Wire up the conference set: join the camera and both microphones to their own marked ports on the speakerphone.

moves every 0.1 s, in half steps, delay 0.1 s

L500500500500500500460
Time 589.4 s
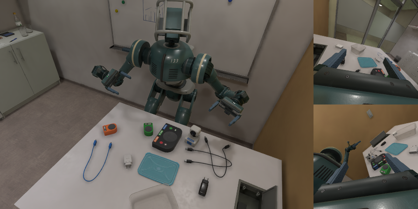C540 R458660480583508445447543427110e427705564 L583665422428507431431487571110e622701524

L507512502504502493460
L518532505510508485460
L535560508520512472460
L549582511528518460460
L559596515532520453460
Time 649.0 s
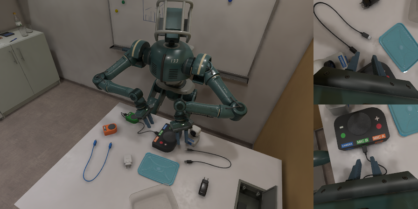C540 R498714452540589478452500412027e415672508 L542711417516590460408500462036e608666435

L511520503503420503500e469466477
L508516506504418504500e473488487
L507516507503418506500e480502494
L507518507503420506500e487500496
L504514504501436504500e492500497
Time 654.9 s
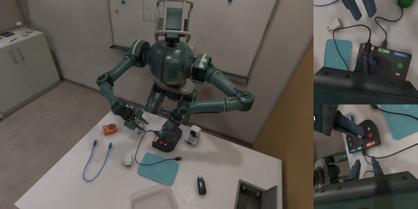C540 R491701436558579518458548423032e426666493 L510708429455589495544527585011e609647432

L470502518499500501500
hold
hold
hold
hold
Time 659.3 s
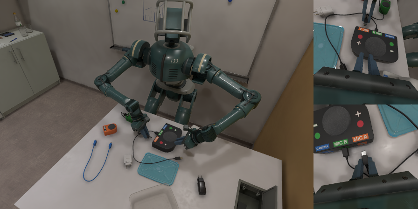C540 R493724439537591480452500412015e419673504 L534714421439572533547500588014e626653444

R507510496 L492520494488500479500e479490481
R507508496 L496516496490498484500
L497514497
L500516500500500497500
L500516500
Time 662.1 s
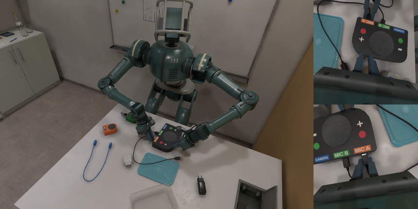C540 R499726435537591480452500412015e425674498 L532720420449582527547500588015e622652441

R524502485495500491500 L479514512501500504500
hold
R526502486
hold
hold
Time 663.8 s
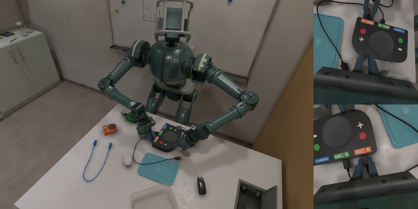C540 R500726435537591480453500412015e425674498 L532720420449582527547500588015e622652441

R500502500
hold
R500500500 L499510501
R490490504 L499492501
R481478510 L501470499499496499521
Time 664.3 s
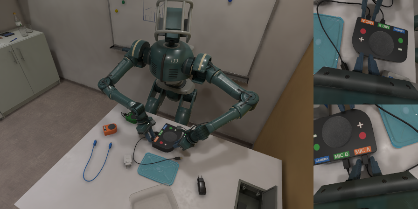C540 R500726435537591480453500412027e425674498 L532720420449582527547500588015e622652441

R470460518 L512452483499482499500
R463450522 L528458465499466496500
R466458516 L544490441497446491500
R479474512 L552522430497434489500
R489486505 L549532439499440490500
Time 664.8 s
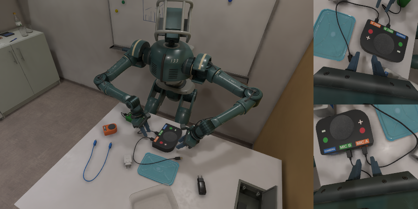C540 R493716439537591480452500412027e418670502 L537712413448584514526500597036e627649445

L535524455499458493500
R500500500 L519512476499478496500
L507504490499492499500
hold
hold
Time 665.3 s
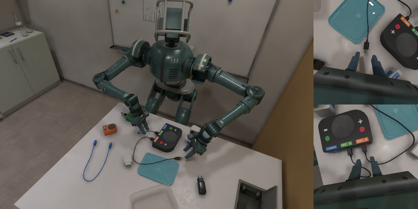C540 R491714440537591480453500412027e417669503 L545717403450587496493500600036e630649448

L500502500500500500500
hold
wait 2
L490514501500492497493
L479530501500486494500
L479542501501488496500e476508478
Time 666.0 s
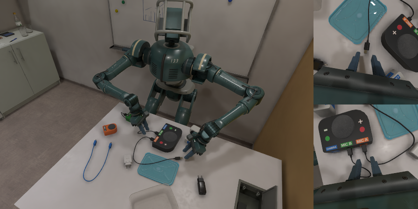C540 R491714440537591480453500412027e417669503 L544719403452587495489500599029e630649447

L487546501500492497500e481506483
L496536499
L500524500
L500512500
hold
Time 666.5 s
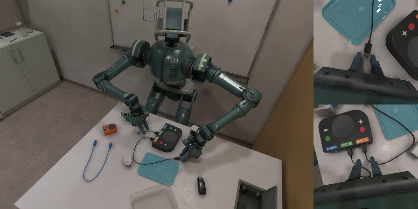C540 R491714440537591480453500412027e417669503 L542727403453588492484501599029e626651444

hold
L500504500501500499471
L500500500
hold
L499500504
hold
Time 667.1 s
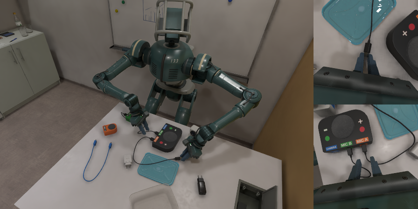C540 R491715440537591480453500412027e417669503 L542727403454588493484500599012e626651444

hold
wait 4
R480496500503496500505 L499476501
R455490499506490497500 L494448503
R428484497510482496500 L486418505
R411480497513476496500 L477404511500502500500
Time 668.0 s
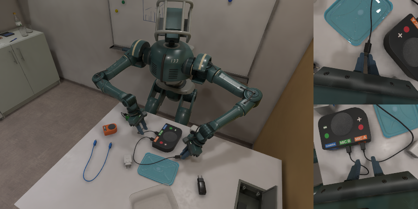C540 R487714440538591483455502410032e415668505 L541722404454588493484500599012e627649444

R402476497514474497500 L461402520500508500500
R400476499514474497500 L447408529500512500500
R400478499514474497500 L437414533500514500500
R400478497514474497500e500486497 L433420534500516500500e460472467
R400476497514474497500e506474483 L423428538500516500500
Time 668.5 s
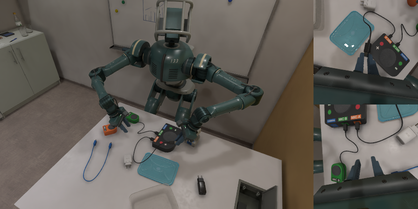C540 R462708439542590504477515404032e411662507 L530698409453588496491500600012e624644442

R401478498514474497500e512466472 L417440541497514500500
R400476497513474499500 L410456542490508501500
R404480498513474499500 L404474539482502501500
R421484498510480499500 L400494538476498501500
R443488499508486500500 L400508538476496501500
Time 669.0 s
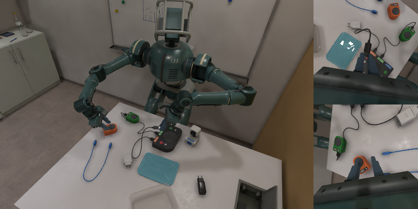C540 R436702438542587525500527404032e415655500 L508684420453588494501507600012e608637432

R470494501504492501500 L402522539476496501500
L404532539477496502500
L407538539479496501500e386504485
L412544538482496501500e384508495
L414550538483496500500
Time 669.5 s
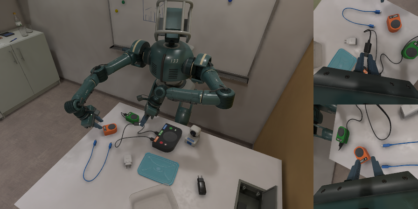C540 R428700438540586531506531405032e419652496 L482690430454585475498527596012e579636424

L414554538483496500500
L412554535483496500500
L410550531484496501500
L403540521489498500500
L399528511
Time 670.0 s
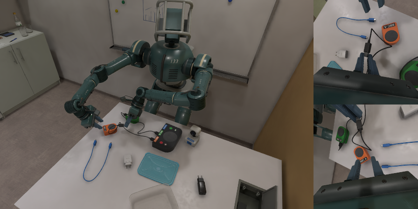C540 R428700438540586530506531405032e419652496 L461702439456581462495540591012e549644429

L415518501
L439508497
L469502497
L489500497499500501500
hold
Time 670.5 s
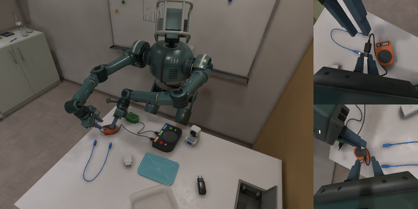C540 R428700438540586530506531405032e419652496 L440708441456580458494544590012e532648437

hold
hold
R513510504
R525520512
R529528516501500499500
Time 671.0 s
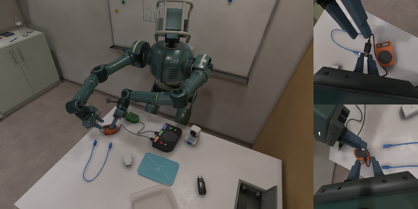C540 R430701439540586531506531405032e418653496 L440708441456579458494544590012e532648437

R524530516
R514528512
R504524510
R500514506
R501506501
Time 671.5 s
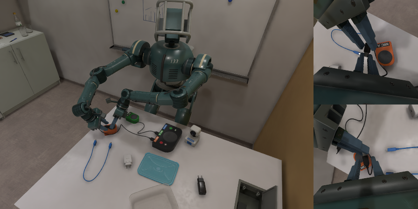C540 R434708442541586531506531405032e415658500 L440708440456579458494544590012e532648437

hold
R500500500500500500468
R500500500
hold
hold
hold
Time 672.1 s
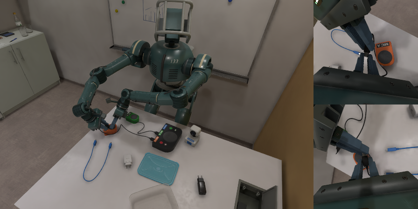C540 R434709442541586531506531405016e415658500 L440708441456579458494544590012e532648437

hold
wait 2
L500500500500500500510
L500500500500500500509
hold
L500500500
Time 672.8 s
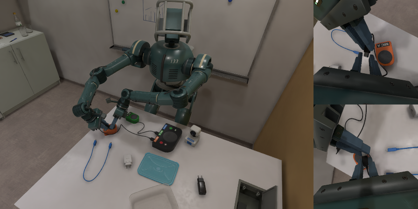C540 R434709442541586531506531405015e415658500 L440708441456579458494544589021e532648437

L511500500e509492495
L532500502e524492485
R492504497496496501500 L537498509507498504540e531496481
R475508491490490501500 L524496519517492509540
R449512488484484498500 L504496527524488513540
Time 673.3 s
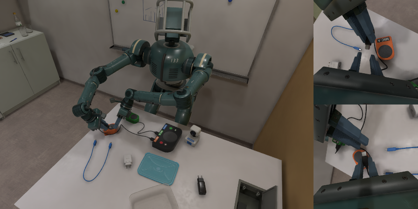C540 R433709442540587530508529405015e415657500 L445708442455580460492541591030e536647435

R432514487476478495500 L491502531525486517540
R422526494472476497500 L482508531526486522532
R418538504470474495500 L482508531525486520500
R426544513476476495500 L482514531524486522500
R442542514482482495500 L481522529524484522500
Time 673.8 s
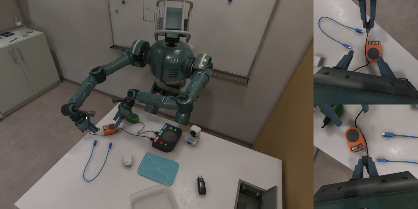C540 R414716441539590519529507404015e414658502 L442709449446579472475517595075e539654434

R466530511489488497500 L484526524519486520500
R486514505 L488522517514490514500
R496502501 L494516511510494510500
hold
hold
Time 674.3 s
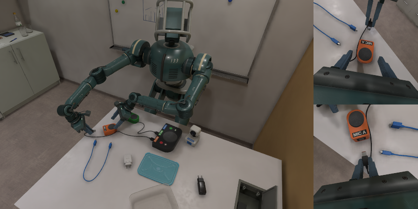C540 R408721443540591515535500407015e413660504 L439714454437574477465500594076e541664435

hold
L500500500
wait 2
R507504502 L490518496500498500494
R511510503 L482536490500496500500
R511514506500498500500 L476542490500496500500
R514514506 L475536488e478512515
